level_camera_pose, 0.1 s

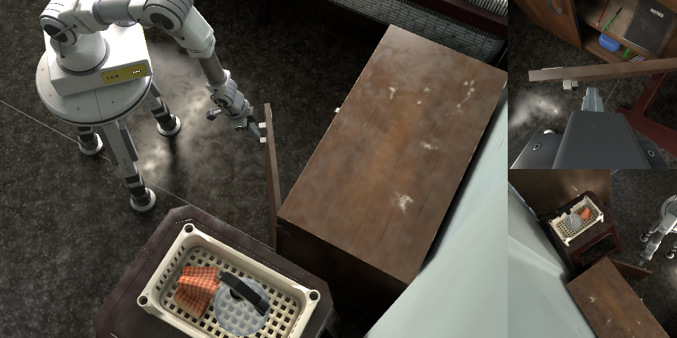R -31 1524 840, 34 94 -3, -10 0 -100, 0. Camera 1987, -2 90 43, 100 3 0
R492881460534594497490500400000

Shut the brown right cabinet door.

R497881460
